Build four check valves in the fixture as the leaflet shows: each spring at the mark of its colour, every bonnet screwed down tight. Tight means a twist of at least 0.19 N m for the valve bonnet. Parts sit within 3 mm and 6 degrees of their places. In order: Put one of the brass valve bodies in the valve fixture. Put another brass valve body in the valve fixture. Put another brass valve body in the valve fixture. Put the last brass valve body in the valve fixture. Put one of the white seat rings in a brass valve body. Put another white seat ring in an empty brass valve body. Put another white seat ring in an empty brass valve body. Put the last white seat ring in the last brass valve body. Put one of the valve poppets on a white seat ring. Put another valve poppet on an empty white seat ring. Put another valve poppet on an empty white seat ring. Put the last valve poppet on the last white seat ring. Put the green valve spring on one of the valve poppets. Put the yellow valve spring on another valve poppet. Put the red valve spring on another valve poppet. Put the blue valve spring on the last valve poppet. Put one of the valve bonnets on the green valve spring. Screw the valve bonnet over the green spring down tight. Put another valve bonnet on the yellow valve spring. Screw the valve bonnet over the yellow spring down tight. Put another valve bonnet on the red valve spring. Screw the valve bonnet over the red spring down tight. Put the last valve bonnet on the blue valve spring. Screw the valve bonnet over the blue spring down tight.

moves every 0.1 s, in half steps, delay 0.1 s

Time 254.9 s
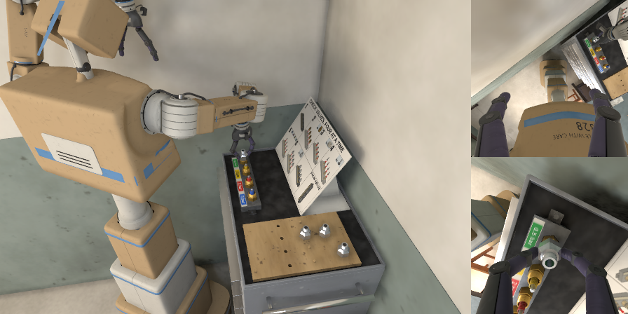C538 R494717527500600500587500549034t500475646i500525646e503629478 L407599526500600500591500458126t500575646i500426647e347537501

hold
hold
R498496497500452500500t500499500
R498496497500404500500
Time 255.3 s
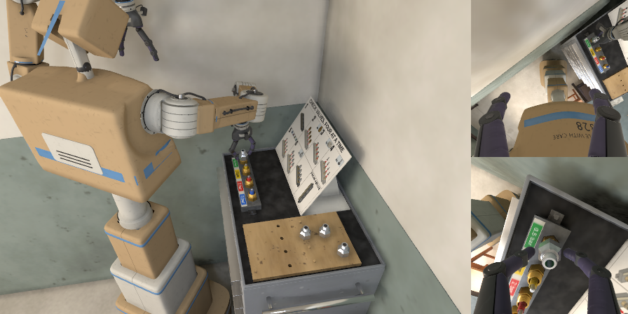C538 R494717527500600500587500549047t500468646i500531646e503629478 L407599527500600500591500458126t500575646i500426647e347537501

R497496500502380499500e500476510
R497496500502378499500
R496496498500378500500
R496496498500380500500
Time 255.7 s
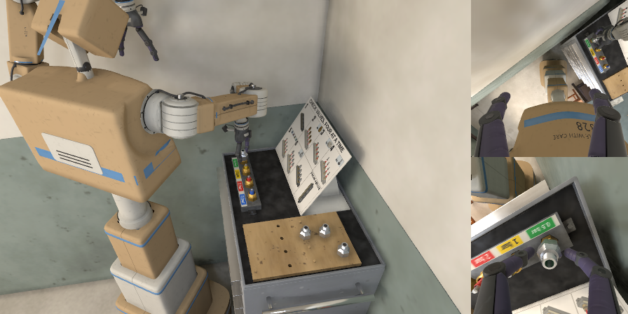C538 R494717527500600500528500596048t500468646i500532646e504625479 L407599526500600500591500458126t500575646i500426647e347536501

R496496498500378500500
R498496497500376500500
R496496498500374500500e496474511
R496496498500378500500
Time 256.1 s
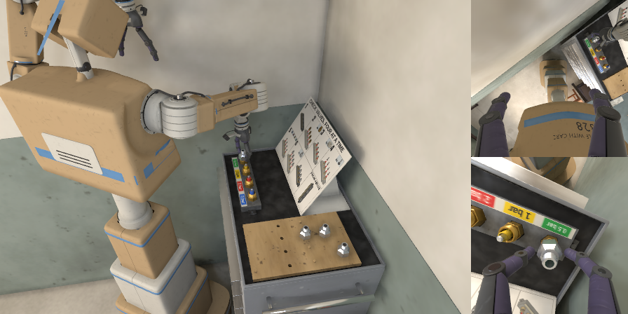C538 R494717526500600500445500583048t500468646i500532646e504621480 L407599526500600500591500458126t500575646i500426647e347536501

R496496498500378500500
R499496498500378500500
R499496498500378500500e489476516
R496496498500378500500
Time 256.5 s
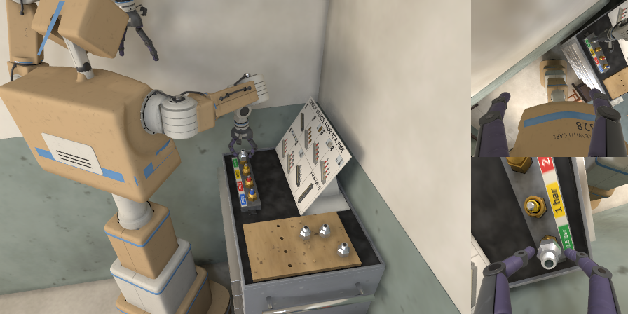C538 R494717526500600500401500511048t500468646i500532646e504616482 L407599527500600500591500458126t500575646i500426647e347537501

R496496498500378500500
R498496497502378499500e493486510
R496496498502376499500e495494504
R496498498500378500500e495506504
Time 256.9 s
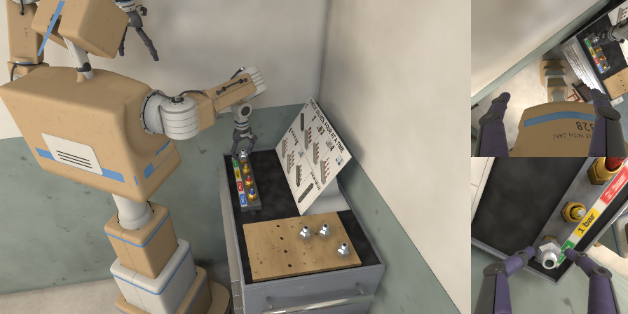C538 R494717526500600500428500430048t500468646i500532646e502611484 L407599527500600500591500458126t500575646i500426647e347537501

R499498498500378500500e497508502
R499496498500376500500e497504500
R498496497502378499500e498498501
R496498498500376500500t500505501i500495501e494500502
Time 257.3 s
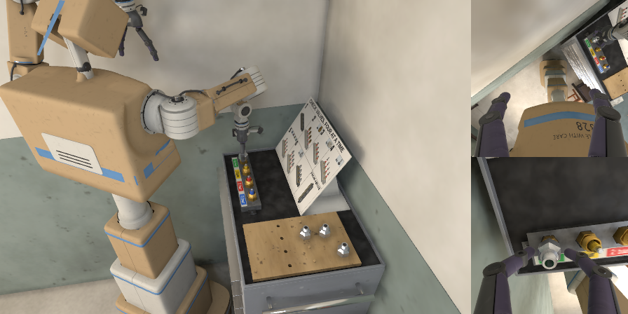C538 R494717527500600500507500400048t500468646i500532646e502612484 L407599527500600500591500458126t500575646i500426647e347536501

R496498498500376500500t500511501i500489501e495504504
R497496500500384500500t500511500i500489500e494500505
R498496497500426500500t500504499i500494499
R499496498500472500500t500512496i500483494
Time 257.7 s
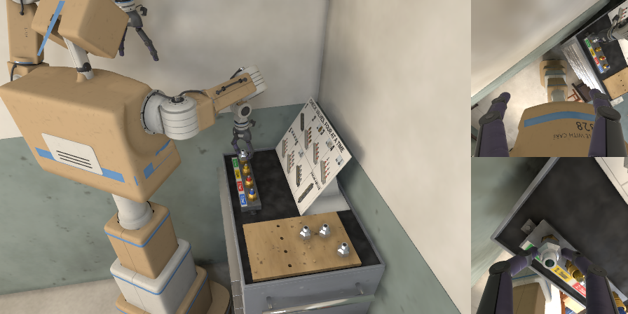C538 R494717527500600500581500441034t500475647i500525647e502612485 L407599526500600500591500458126t500575646i500426647e347537501

R497496500502500499500t500521491i500470486e500508497
R496496498502516499500t500526488i500464482e503516498
R498496497500556500500t500526488i500464482
R496496498500596500500t500527488i500461481
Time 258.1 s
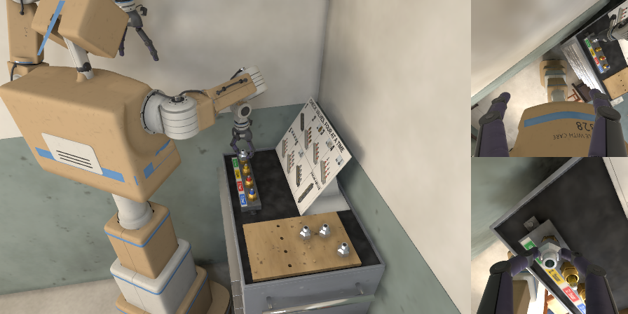C538 R494717526500600500585500448030t500477646i500524646e502613484 L407599527500600500591500458126t500575646i500426647e347536501

R498496497500618500500t500528487i500460479
R498496497500624500500
R498496497500622500500
R498496497500622500500e499518498
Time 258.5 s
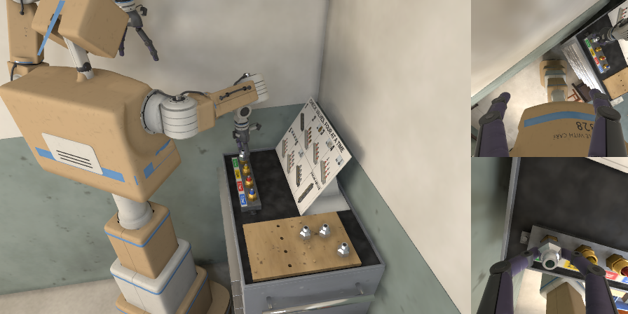C538 R494717527500600500526500403029t500478645i500523646e504617482 L407599527500600500591500458126t500575646i500426647e347536501

R498496497500624500500
R496496498500624500500
R496496498498624501500
R496496498498624501500
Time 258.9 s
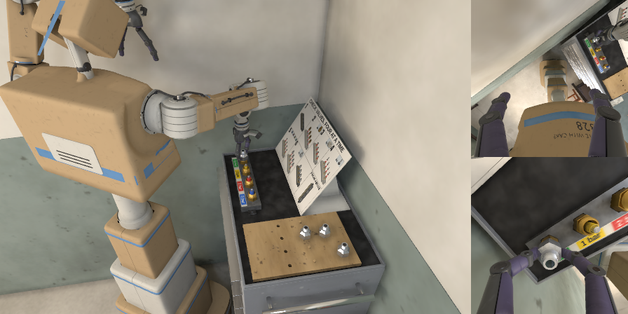C538 R494717527500600501443500418029t500478645i500523646e504621480 L407599527500600500591500458126t500575646i500426647e347537501

R495496496499624498500
R495496496499624498500
R495496496500624500500
R496496498500622500500t500527488i500461480e494506502
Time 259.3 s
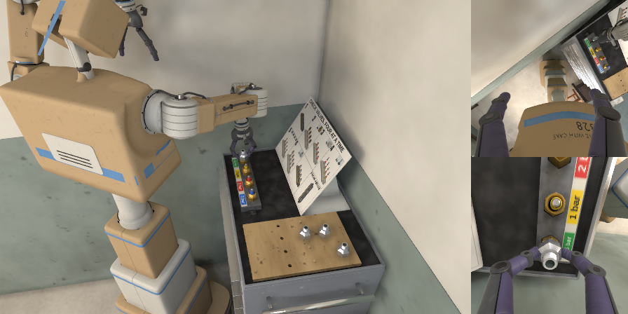C538 R494717527500600500400500492029t500477645i500523646e504626479 L407599527500600500591500458126t500575646i500426647e347537501

R496496498500620500500
R496496498500620500500e496496505
R496496498500624500500
R496496498500624500500e496496505
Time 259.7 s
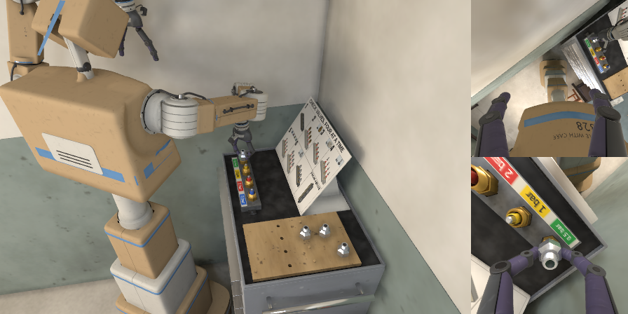C538 R494717527500600500429500571029t500478645i500523646e504627479 L407599526500600500591500458126t500575646i500426647e347537501

R496496498500626500500e496496505
R496496498500622500500
R496496498500624500500e497498502
R496496498500624500500
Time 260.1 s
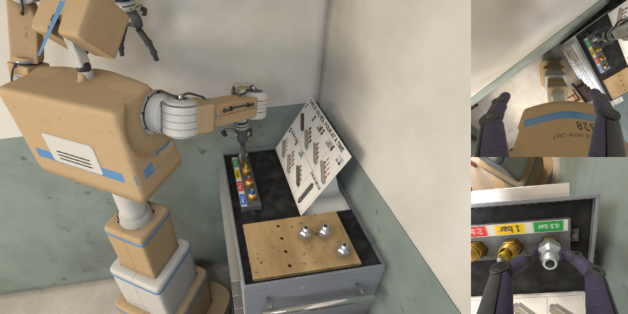C538 R494717526500600500510500600029t500477645i500523646e504628479 L407599526500600500591500458126t500575646i500426647e347537501

R496496498500626500500
R496496498500612500500t500521492i500469487
R496494498500574500500t500507498i500489497
R496494498500530500500t500499500i500501500
